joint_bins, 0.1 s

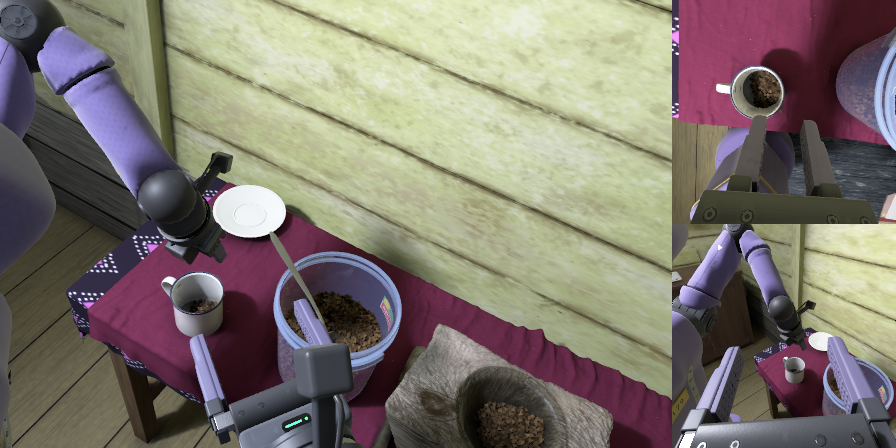R joints 80 39 -19 99 -46 77 -33, 343 -69 505, -14 99 -7, 98 15 10, 68. L joints -13 138 12 135 -96 54 116, 342 252 227, 27 29 -92, 72 -69 0, 27. Torso joints 200. Camera 292 -283 864, 28 63 -72, 95 -27 14

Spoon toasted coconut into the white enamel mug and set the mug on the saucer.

127 128 128 129 128 128 127 255 127 128 128 128 127 128 129 102 128
